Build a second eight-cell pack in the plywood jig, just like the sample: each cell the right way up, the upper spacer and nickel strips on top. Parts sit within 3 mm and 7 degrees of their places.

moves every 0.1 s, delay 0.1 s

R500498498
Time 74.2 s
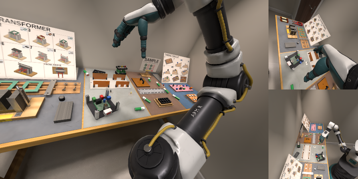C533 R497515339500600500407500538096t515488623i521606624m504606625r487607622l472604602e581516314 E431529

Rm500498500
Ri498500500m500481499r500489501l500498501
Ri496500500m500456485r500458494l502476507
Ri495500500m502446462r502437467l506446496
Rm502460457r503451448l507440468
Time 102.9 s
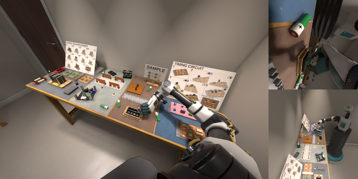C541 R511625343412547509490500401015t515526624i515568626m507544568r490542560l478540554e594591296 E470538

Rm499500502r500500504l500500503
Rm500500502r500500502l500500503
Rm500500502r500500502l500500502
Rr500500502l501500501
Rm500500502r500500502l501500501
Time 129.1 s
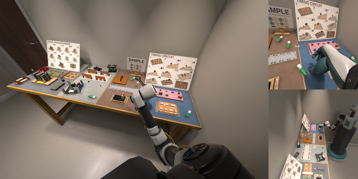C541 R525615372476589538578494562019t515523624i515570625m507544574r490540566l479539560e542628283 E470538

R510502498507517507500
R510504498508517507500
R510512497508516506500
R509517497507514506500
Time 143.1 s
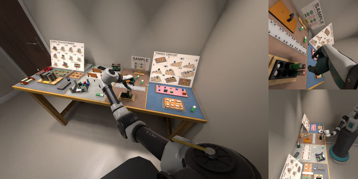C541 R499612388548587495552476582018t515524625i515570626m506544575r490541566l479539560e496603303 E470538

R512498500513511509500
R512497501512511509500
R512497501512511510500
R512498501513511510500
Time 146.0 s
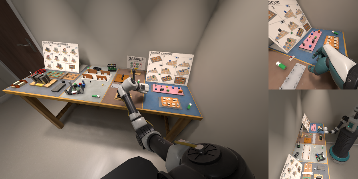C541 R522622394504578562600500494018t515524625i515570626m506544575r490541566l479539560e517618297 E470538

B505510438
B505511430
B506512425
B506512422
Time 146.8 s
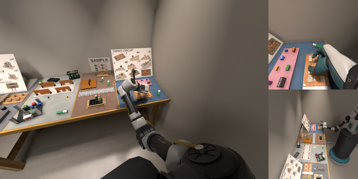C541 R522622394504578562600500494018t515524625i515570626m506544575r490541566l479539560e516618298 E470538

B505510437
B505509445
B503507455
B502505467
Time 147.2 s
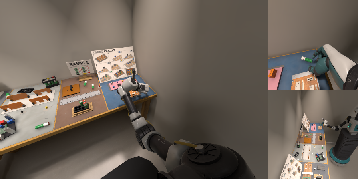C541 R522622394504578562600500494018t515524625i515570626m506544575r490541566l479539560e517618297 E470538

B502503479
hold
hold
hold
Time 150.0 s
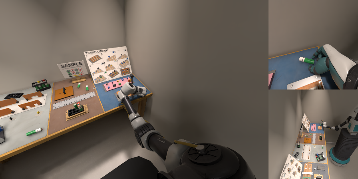C541 R519635400504578563600500494014t516526625i515567626m506544575r490541566l479539560e517617298 E470538

Rt499505500i500492500
Rt499504500i500492500
Rt500505499i501493499
Rt500506498i501491497m500500499l500500499
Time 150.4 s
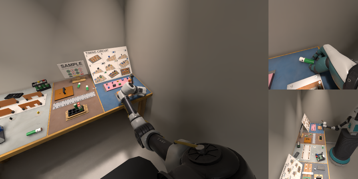C541 R519635400504578563600500494007t515531625i515561627m506544575r490541566l479539560e517617298 E470538

Rt501513496i503485494m500500497r500500497l500500497
Rt501519494i503481492
Rm500500497r500500497l501500497
Rt501518494m500500497r500500497l501501497
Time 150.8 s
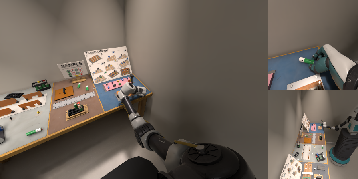C541 R519635400504578563600500494005t516531625i516559626m506544572r490540563l479539557e517617298 E470538

Rm500500497
Rm500500497r500500497l500501498
hold
R500493499m500500497r500501497l500500498
R500482499
R500470499t501515495i503485494m500500497r500501498l500501498
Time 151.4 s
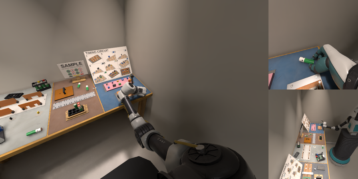C541 R519635400504578563600500494005t515531624i516559626m507544567r490541559l479540553e517617298 E470538

R500462499t501509497i502490497m500500497r500501498
R499456499t501508498i502492498
R499452499i501492498r499501499
R500461499i501491497
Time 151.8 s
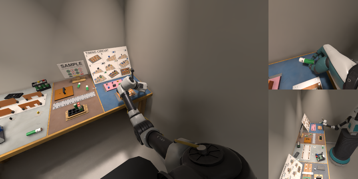C541 R519621400504578563600500494006t515531624i516559626m507544564r490542556l478541551e515614301 E470538

R500478499
hold
hold
hold
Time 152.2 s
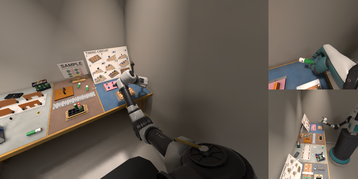C541 R519612400504578563600500494006t515531624i516559626m507544563r490542556l478541551e514611304 E470538

B500500502
B500501509
B501502519
R499498498 B501503531
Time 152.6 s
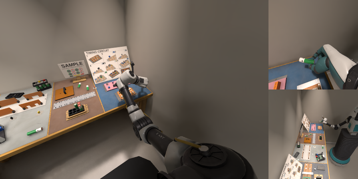C541 R519612400504578563600500494006t515531624i516559626m507544563r490542556l478541551e514611304 E470538

B502503541
B502504550
B502505558
B502506566
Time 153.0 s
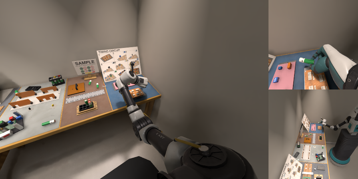C541 R519612400504578563600500494006t515531624i516559626m507544563r490542556l478541551e514612304 E470538

B503506572
Rt502509498 B503507578
B503507580
B503507582
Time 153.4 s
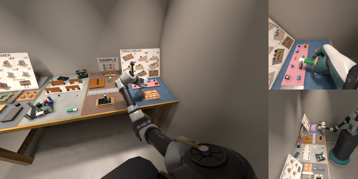C541 R519612400504578563600500494006t515531624i516559626m507544563r490542556l478541551e514611304 E470538

B503507582
B503507583
B503507579
B503506576
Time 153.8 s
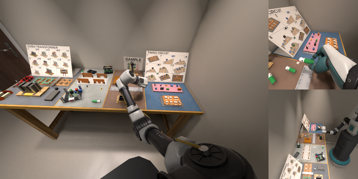C541 R519612400504578563600500494006t516531625i516559626m507544563r490542556l478541551e514612304 E470538

B502506571
B502506563
B502505555
B502504548
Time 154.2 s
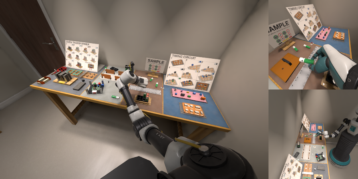C541 R519612400504578563600500494006t516531625i516559626m507544563r490542556l478541551e514612304 E470538

B501503538
B501502528
B501501517
hold
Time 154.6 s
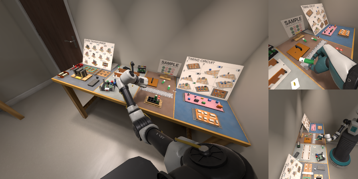C541 R519612400504578563600500494006t516531625i516559626m507544563r490542556l478541551e514612304 E470538

hold
hold
hold
hold
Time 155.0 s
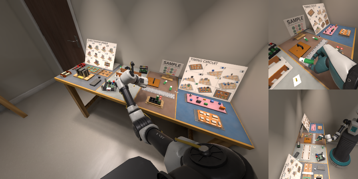C541 R519612400504578563600500494006t516531625i516559626m507544563r490542556l478541551e514612304 E470538

R500498498500499499500
R502496495497495495500
R505495491493490491500
R506494489491488488500
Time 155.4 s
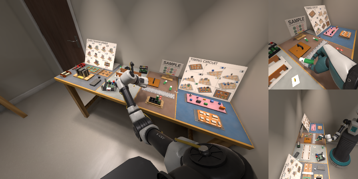C541 R520611399504579561600495499006t516531625i516559626m507544563r490542556l478541551e514612304 E470538

R506495489492487487500
R505495489492487487500i501492498
R506495489491487487500
R506494490491488488500t502511497i501491497
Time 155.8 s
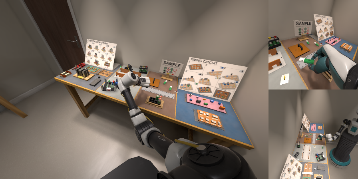C541 R522610395509585551596479519006t516531625i516559626m507544563r490542556l478541551e517615301 E470538

R505495490492488488500t502509497i501491497
R505495489492487488500
R505495489492487487500t500509498
R505494489491487487500
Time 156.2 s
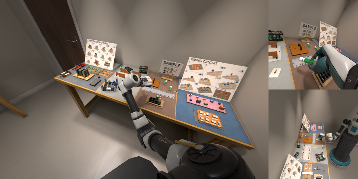C541 R525609391515589542586467539006t517531624i516559626m507544563r490542556l478541551e519618298 E470538

R505495489491487487500
R505495489491487488500
R505496489492487488500
R505495489492487488500
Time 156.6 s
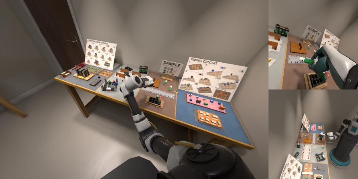C541 R528607386526591534568458561006t516531625i516559626m507544563r490542556l478541551e523621294 E470538

R506495489492487487500
R505495489491488487500
R505496488491488488500
R505496488491487488500
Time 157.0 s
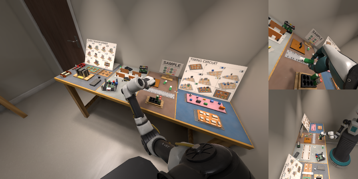C541 R530606382535589529550456575006t516531625i516559626m507544563r490542556l478541551e525623292 E470538

R505496489492487488500
R505496489492487488500
R505495489492487488500
R505495488491487487500
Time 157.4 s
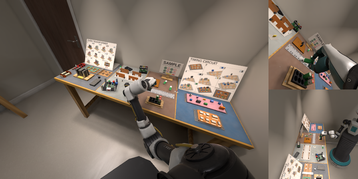C541 R533605377546585525525460588006t516531625i516559626m507544563r490542556l478541551e529625289 E470538

R505496488491487487500
R505496488491488488500
R505496488491488488500
R505496488492487488500
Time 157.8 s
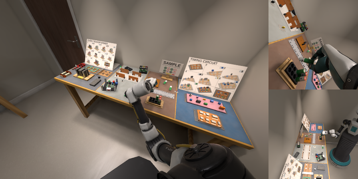C541 R536604373555580524504469595006t516531625i516559626m507544563r490542556l478541551e532626287 E470538

R505497488492487487500
R505498488491487488500
R506499488491488488500
R506501488491487488500
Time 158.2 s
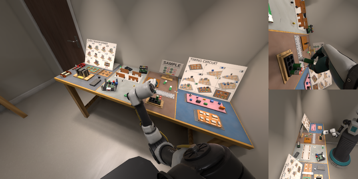C541 R538603369564572526482482597006t516531625i516559626m507544563r490542556l478541551e535627285 E470538

R506504489492487488500
R508511491493489489500
R508518493494492491500
R507521497496495495500
